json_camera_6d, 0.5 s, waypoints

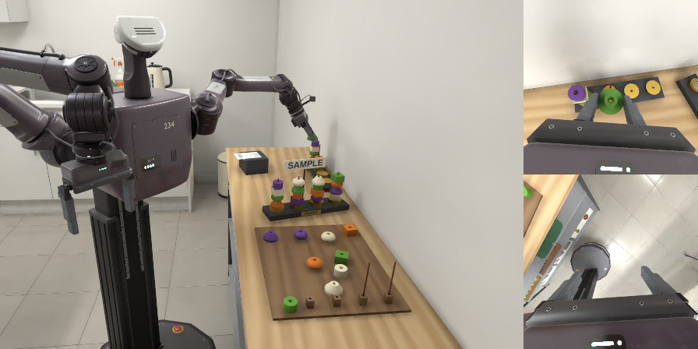R -315 81 775, -3 92 39, -62 28 -73, 110. L 230 -177 1785, 54 80 26, -12 38 -92, 46. Base. Camera 702, 3 -92 -38
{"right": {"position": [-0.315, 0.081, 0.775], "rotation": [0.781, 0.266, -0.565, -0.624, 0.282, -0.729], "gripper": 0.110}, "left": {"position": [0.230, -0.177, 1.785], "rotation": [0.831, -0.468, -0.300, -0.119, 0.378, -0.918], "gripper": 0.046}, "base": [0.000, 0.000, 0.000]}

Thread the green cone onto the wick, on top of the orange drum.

{"right": {"position": [-0.313, 0.082, 0.775], "rotation": [0.781, 0.266, -0.565, -0.624, 0.282, -0.729], "gripper": 0.110}, "left": {"position": [0.266, -0.150, 1.791], "rotation": [0.832, -0.467, -0.300, -0.119, 0.379, -0.918], "gripper": 0.036}, "base": [0.000, 0.000, 0.000]}
